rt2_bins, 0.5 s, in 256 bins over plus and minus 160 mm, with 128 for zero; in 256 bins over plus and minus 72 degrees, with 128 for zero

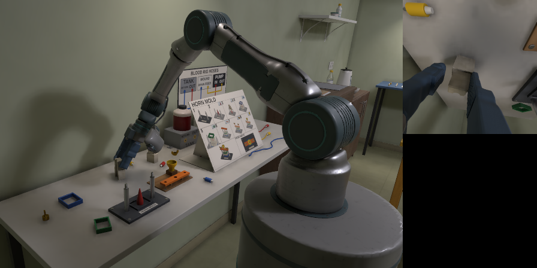R 674 169 58, 3 50 -87, -100 6 0, 44. Base. Camera -284 595 542, 73 -60 -33, -62 -78 5

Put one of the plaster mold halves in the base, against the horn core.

0 128 128 128 128 128 128 183 128 128 128
